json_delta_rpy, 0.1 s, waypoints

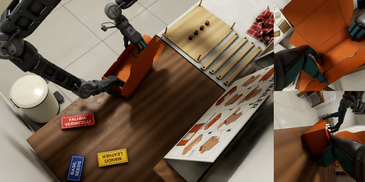R 141 -201 22, 47 37 -80, -48 87 13, 5, tips 14 38 123, 21 58 124, 4 58 125, -13 59 122. L -5 -28 65, 14 7 -99, -91 -39 -16, 75, tips 16 -2 126, 20 -73 125, 4 -113 121, -12 -82 121. Base. Camera 580 -443 1079, -34 27 -90, 53 84 5

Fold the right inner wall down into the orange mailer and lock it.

{"right": {"position": {"x": -1.9, "y": 2.4, "z": -12.6}, "rotation": {"roll": -1.3, "pitch": -4.0, "yaw": -1.7}, "grip": 0.00, "thumb": {"thumb_x": 1.8, "thumb_y": 6.0, "thumb_z": -2.0}, "index": {"index_x": -0.3, "index_y": -4.5, "index_z": -1.4}, "middle": {"middle_x": -0.2, "middle_y": -4.3, "middle_z": -2.0}, "ring": {"ring_x": 0.2, "ring_y": -3.3, "ring_z": -1.2}}, "left": {"position": {"x": -3.1, "y": 4.9, "z": -12.4}, "rotation": {"roll": -1.3, "pitch": 2.5, "yaw": -0.2}, "grip": 0.64, "thumb": {"thumb_x": -1.1, "thumb_y": -8.4, "thumb_z": 0.8}, "index": {"index_x": 0.0, "index_y": 0.1, "index_z": 0.0}, "middle": {"middle_x": 0.3, "middle_y": 24.8, "middle_z": 4.6}, "ring": {"ring_x": 0.0, "ring_y": 0.2, "ring_z": 0.0}}, "base": {"forward": -0.1, "left": 0.1, "turn_left": 0.0}}
